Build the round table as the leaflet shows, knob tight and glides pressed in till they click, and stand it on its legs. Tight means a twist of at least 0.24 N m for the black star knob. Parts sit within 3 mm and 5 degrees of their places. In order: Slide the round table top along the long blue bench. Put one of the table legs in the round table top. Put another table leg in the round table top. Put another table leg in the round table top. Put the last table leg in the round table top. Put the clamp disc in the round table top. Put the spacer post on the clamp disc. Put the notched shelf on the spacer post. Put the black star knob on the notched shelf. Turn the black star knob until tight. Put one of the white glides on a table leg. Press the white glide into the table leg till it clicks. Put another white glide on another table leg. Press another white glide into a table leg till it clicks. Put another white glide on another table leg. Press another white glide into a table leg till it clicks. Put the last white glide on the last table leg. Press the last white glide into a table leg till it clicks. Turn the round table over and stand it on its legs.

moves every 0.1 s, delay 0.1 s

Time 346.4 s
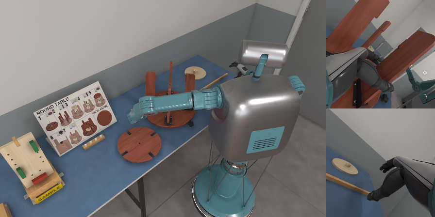C544 R641768633465574557468433567084t515497624i521596626m504596625e697769528 L510764531600502494494499400080t516501625i522406625m504406626e486711475

L470484479506494505500t500489500i500511500m500512500
L480474465509491507500t500497500i500502500m500501500
L488467457508490507500t500487499i499508499m500504499
L493462457505491508500t500497500i500503500m500503500
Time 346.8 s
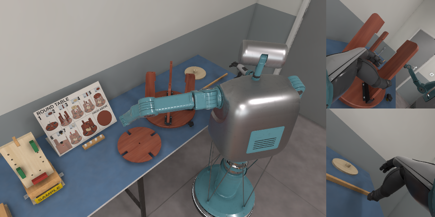C544 R641768633465574557468433567084t515497624i521596626m504596625e697769528 L499756522599509505504508400059t516490625i521417626m504415626e487706468

L495457464501494511500t500498500i500502500m500502500
L497452473499496514500m500502500e525463447
L498452490498497517500e525468458
L499454506498499519500e521472473
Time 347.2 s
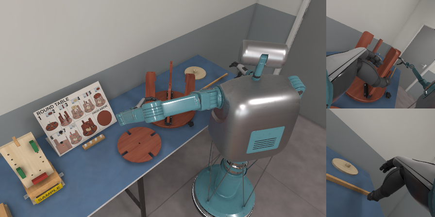C544 R641768633465574557468433567084t515497624i521596626m504596625e697769528 L497736509594530514511511401051t515486625i521420625m504420625e497687441

L499458520498501520500e513478488
L499461529498502519500
L498463537499502519500
L498464542501503519500
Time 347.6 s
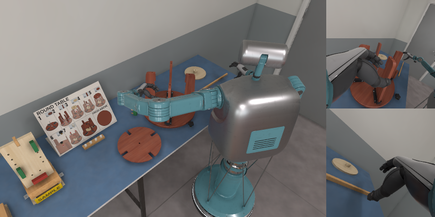C544 R641768633465574557468433567084t515497624i521596626m504596625e697769528 L496722517584553510506510401051t515486625i521420625m504420625e500681438

L498466546502504519500
L497468549502504518500e485501527
L496470550502504516500e482508533
L495473547502504515500e481514537
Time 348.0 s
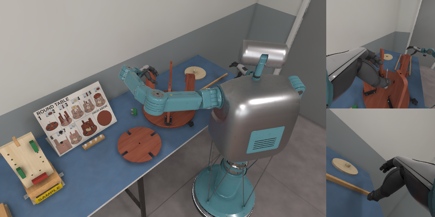C544 R641768633465574557468433567084t515497624i521596626m504596625e697769528 L494709537567574507497512401051t515486625i521420625m504420625e496678447

L496482534502503510500e485518530
L497489520502502506500e490516521
L498493513501502504500e493515516
L498494512500501503500
